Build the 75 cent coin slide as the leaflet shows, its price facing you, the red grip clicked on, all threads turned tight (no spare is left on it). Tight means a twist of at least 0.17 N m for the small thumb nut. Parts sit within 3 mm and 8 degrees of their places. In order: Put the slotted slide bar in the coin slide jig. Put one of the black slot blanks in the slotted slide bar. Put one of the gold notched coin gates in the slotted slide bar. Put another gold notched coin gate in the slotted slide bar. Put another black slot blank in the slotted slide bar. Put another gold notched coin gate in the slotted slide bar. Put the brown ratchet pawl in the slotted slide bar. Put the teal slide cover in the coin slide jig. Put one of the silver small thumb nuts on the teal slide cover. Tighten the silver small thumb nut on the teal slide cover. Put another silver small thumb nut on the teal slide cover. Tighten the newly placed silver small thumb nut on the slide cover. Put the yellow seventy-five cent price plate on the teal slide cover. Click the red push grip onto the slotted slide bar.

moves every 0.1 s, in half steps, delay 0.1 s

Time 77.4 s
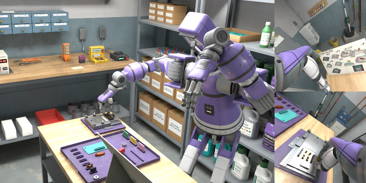C520 R462695675504600502411505455012t517527624i517564625m506545563r490543556e546626718 L554597493500600500557500582096t515512623i521394624m504394625r487393622e622600512

R500502500
hold
hold
hold
R503504501498500505500e507500501
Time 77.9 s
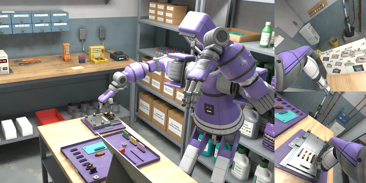C520 R462695675504600502411505455012t517527624i517564625m506545563r490543556e546626717 L554597493500600500557500582096t515512623i521394624m504394625r487393622e622601512

R504508503496500509500t502517496i501484495e513498502
Rt501506499i500495499e505492502
Rt500499500i500501500e497480502
R497500499t500499500
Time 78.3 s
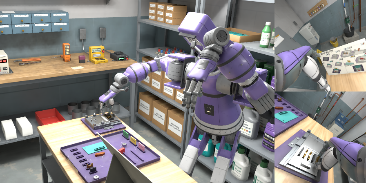C520 R463696675500600500411500455014t516526624i517565626m506545563r490543556e547624718 L554597493500600500557500582096t515512623i521394624m504394625r487393622e622601512

Rt500498500i500501500e491482500
R497496499t500498500i500502500e491478500
Rt500496500i500505500m500500502r500499502e491476500
R500496500t500497500i499505500m500499506r500499505
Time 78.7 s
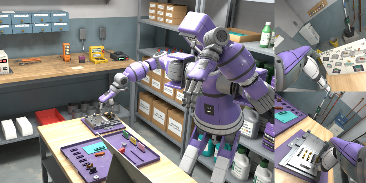C520 R462696675500600500411500455018t516523624i517567626m506545563r490543556e545620718 L554597493500600500557500582096t515512623i521394624m504394625r487393622e622601512

R500498500t499499500m500500506r500499505
Ri498501500m500500506r500499505
Rm500500505r500499505
R499496498m500499504r500498504
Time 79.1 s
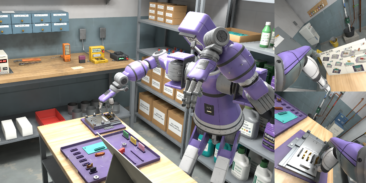C520 R462695675500600500411500455021t515521624i516571626m506544570r490542561e545620718 L554597493500600500557500582096t515512623i521394624m504394625r487393622e622601512

R501478493500498500500m500500502r500499503
R501460481500492500500m500500501
R500460443500474500500e479488496
R500474402500456500500m500500501e449498487
